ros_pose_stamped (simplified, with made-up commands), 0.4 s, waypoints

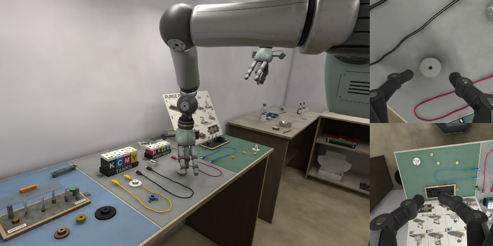R 459 -278 373, 1 0 -100, 0 100 0, 20, tips 0 -20 145, 23 103 129, 0 18 147, -23 103 129. L 535 157 50, 0 0 -100, 82 -57 1, 53, tips 0 36 145, 23 -102 129, 0 -35 146, -23 -102 129. Base. Camera 23 766 427, 62 -74 -26, -75 -66 7
right_pose: {position: {x: 0.4592, y: -0.2778, z: 0.3727}, orientation: {x: 0.000, y: 1.000, z: 0.000, w: 0.003}}
right_gripper: {position: 0.0197}
right_thumb: {thumb_x: 0.0000, thumb_y: -0.0197, thumb_z: 0.1447}
right_index: {index_x: 0.0230, index_y: 0.1031, index_z: 0.1286}
right_middle: {middle_x: 0.0000, middle_y: 0.0177, middle_z: 0.1468}
right_ring: {ring_x: -0.0230, ring_y: 0.1031, ring_z: 0.1286}
left_pose: {position: {x: 0.5350, y: 0.1573, z: 0.0500}, orientation: {x: 0.885, y: 0.465, z: 0.001, w: 0.002}}
left_gripper: {position: 0.0532}
left_thumb: {thumb_x: 0.0000, thumb_y: 0.0362, thumb_z: 0.1450}
left_index: {index_x: 0.0230, index_y: -0.1024, index_z: 0.1290}
left_middle: {middle_x: 0.0000, middle_y: -0.0347, middle_z: 0.1464}
left_ring: {ring_x: -0.0230, ring_y: -0.1024, ring_z: 0.1290}
base: {forward: 0.0000, left: 0.0000, turn_left: 0.000}

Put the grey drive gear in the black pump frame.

right_pose: {position: {x: 0.4593, y: -0.2780, z: 0.3725}, orientation: {x: 0.000, y: 1.000, z: 0.000, w: 0.003}}
right_gripper: {position: 0.0198}
right_thumb: {thumb_x: 0.0000, thumb_y: -0.0203, thumb_z: 0.1443}
right_index: {index_x: 0.0230, index_y: 0.1030, index_z: 0.1287}
right_middle: {middle_x: 0.0000, middle_y: 0.0180, middle_z: 0.1469}
right_ring: {ring_x: -0.0230, ring_y: 0.1030, ring_z: 0.1287}
left_pose: {position: {x: 0.5336, y: 0.1581, z: 0.0225}, orientation: {x: 0.885, y: 0.465, z: 0.002, w: 0.002}}
left_gripper: {position: 0.0539}
left_thumb: {thumb_x: 0.0000, thumb_y: 0.0366, thumb_z: 0.1451}
left_index: {index_x: 0.0230, index_y: -0.1021, index_z: 0.1294}
left_middle: {middle_x: 0.0000, middle_y: -0.0349, middle_z: 0.1465}
left_ring: {ring_x: -0.0230, ring_y: -0.1021, ring_z: 0.1294}
